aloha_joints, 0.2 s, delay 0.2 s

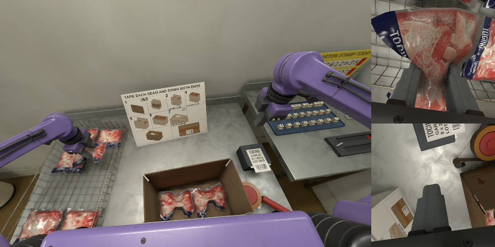R joints 106 75 90 124 -34 -125 4, 403 -288 327, 0 0 -100, -100 0 0, 0. L joints 107 83 56 111 -69 -87 -40, 426 407 135, 0 0 -100, 100 -6 0, 35. Torso joints 826. Base. Head -4 54. Camera 123 -5 732, 58 -4 -81, -7 -100 0
[1.865, 1.453, 0.977, 1.943, -1.209, -1.524, -0.697, 0.37, 1.843, 1.314, 1.574, 2.161, -0.592, -2.187, 0.062, 0.00, 0.826, 0.000, 0.000, 0.000, -0.069, 0.944]

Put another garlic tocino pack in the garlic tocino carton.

[1.887, 1.449, 0.986, 2.004, -1.198, -1.559, -0.611, 0.29, 1.843, 1.317, 1.574, 2.162, -0.593, -2.186, 0.060, 0.00, 0.826, 0.000, 0.000, 0.000, -0.068, 0.944]
